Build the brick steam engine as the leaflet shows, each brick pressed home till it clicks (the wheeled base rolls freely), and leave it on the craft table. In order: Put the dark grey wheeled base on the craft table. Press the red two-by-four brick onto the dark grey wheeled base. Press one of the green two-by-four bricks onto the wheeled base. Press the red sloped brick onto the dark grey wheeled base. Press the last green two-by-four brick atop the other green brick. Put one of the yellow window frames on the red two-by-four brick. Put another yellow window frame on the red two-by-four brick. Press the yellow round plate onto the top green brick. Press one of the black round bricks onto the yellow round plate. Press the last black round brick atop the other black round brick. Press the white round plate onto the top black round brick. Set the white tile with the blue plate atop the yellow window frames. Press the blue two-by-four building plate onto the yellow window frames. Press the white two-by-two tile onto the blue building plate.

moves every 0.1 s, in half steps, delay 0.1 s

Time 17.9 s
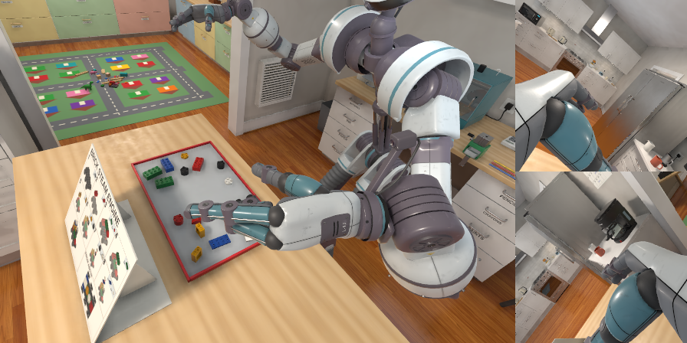C543 R448581534474525407404508528119t521486652i530630654m506630655e564636630 L503571315419525553558516580084t521514652i522375654m508445593e630653336

hold
hold
hold
hold
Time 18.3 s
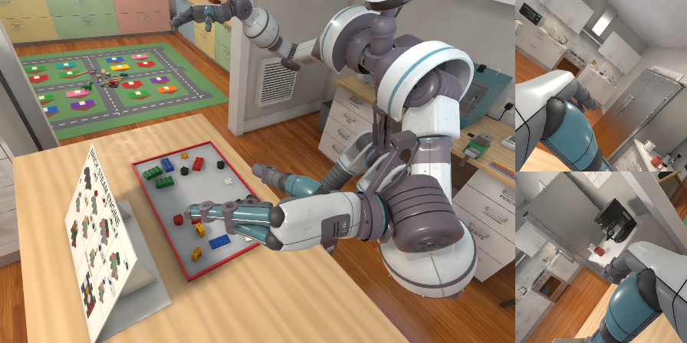C543 R447582534474525407404508528119t521486652i530630654m506630655e564636630 L502572315419525553558516580084t521514652i522375654m508445593e630653336

hold
L496502500502502498500
L483506506513508492500
L467512512525518487500
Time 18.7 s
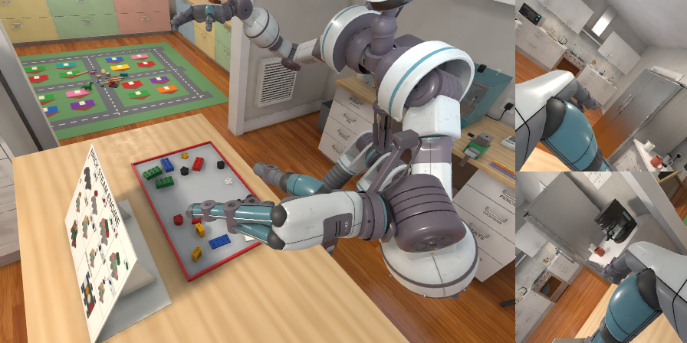C543 R447581534474525407404508528119t521486652i530630654m506630655e564636630 L503571316419525554558515580084t521514652i522375654m508445593e630653336

L448518520536526478500
L436522523541532469500
L431522528542532463500
L431524528540532459500
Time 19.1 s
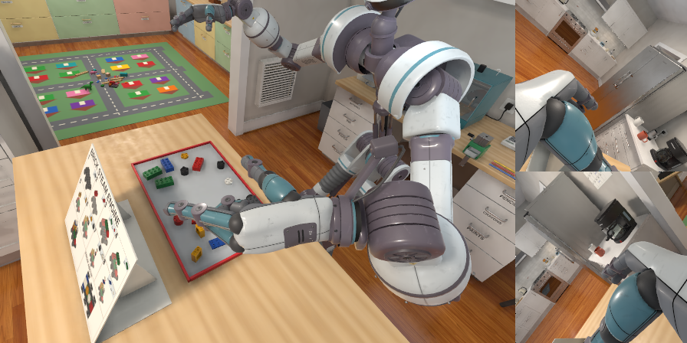C543 R447581534474525407404508528119t521486652i530630654m506630655e564635630 L494574320433521571570489570084t521514652i522375654m508445593e623646331

L431524530534530458500e415440479
L431522530527526457500
L429522532523522453500
L431522532519520450500
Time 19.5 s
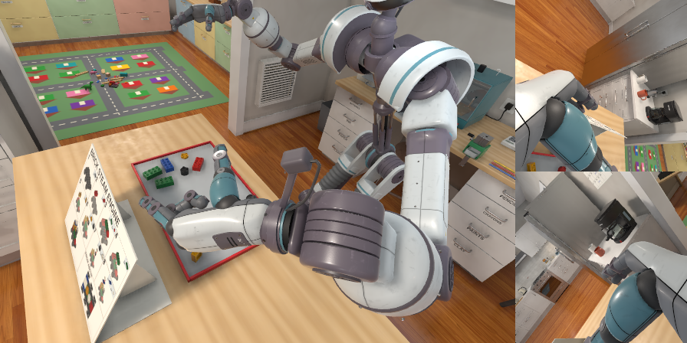C543 R447581534474525407404508528119t521486652i530630654m506630655e564635630 L483579325452517586575457550084t521514652i522375654m508445593e607634326

L431522534512516448500
L433520534508512449500
L434520536504508447500
L434518536500504448500e407420516
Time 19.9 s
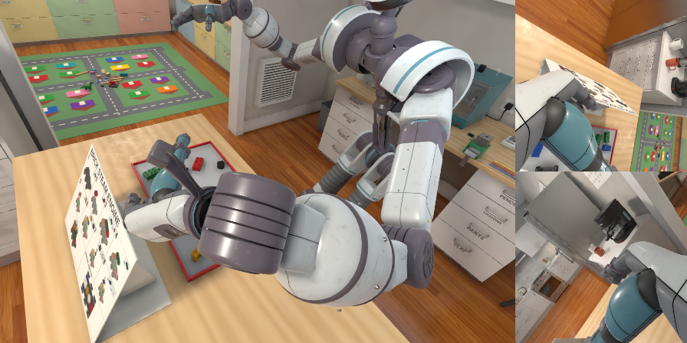C543 R447581534474525407404508528119t521486652i530630654m506630655e564635630 L470583332470519594560427534084t521514652i522375654m508445593e587620327

L432518538494500448500e421406513
L434520536491494451500e431400512
L437518535487488451500e436402517
L437520535485484453500e436406525
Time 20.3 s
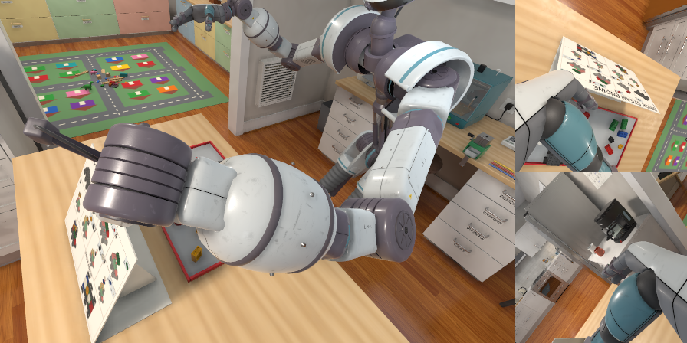C543 R447581534474525407404508528119t521486652i530630654m506630655e564635630 L456588339481528594527409532084t521514652i522375654m508445593e570602330

L438518537483478456500e434414536
L438516537481472458500e432420544
L438518539477468460500e435430549
L442522537476466464500e436446553
